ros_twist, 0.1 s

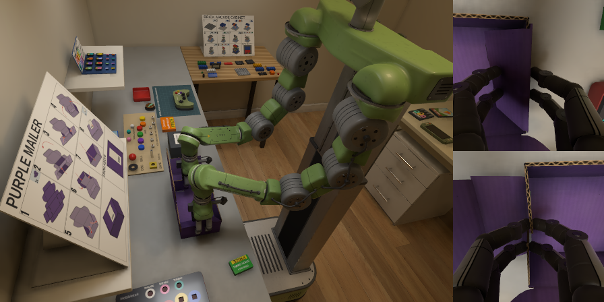R 472 -109 832, 0 -1 -100, -4 100 -1, 0, tips 19 -2 143, 18 11 144, -18 6 142, -18 -8 144. L 462 120 838, 0 11 -99, -3 99 11, 37, tips 18 8 147, 18 -45 147, -18 -46 147, -18 8 147. Base. Camera 607 677 1767, -25 -69 -68, -96 24 11

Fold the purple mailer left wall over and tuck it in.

right_twist: {linear: {x: 0.000, y: 0.000, z: 0.000}, angular: {x: 0.00, y: 0.00, z: 0.00}}
right_gripper: {position: 0.000}
right_thumb: {thumb_x: 0.000, thumb_y: 0.000, thumb_z: 0.000}
right_index: {index_x: 0.000, index_y: 0.000, index_z: 0.000}
right_middle: {middle_x: 0.000, middle_y: 0.000, middle_z: 0.000}
right_ring: {ring_x: 0.000, ring_y: 0.000, ring_z: 0.000}
left_twist: {linear: {x: 0.003, y: -0.001, z: -0.031}, angular: {x: 0.59, y: 0.04, z: 0.00}}
left_gripper: {position: 0.037}
left_thumb: {thumb_x: 0.000, thumb_y: 0.000, thumb_z: 0.000}
left_index: {index_x: 0.000, index_y: 0.000, index_z: 0.015}
left_middle: {middle_x: 0.000, middle_y: 0.022, middle_z: 0.002}
left_ring: {ring_x: 0.000, ring_y: 0.000, ring_z: 0.000}
cmd_vel: {linear: {x: 0.000, y: 0.000}, angular: {z: 0.00}}
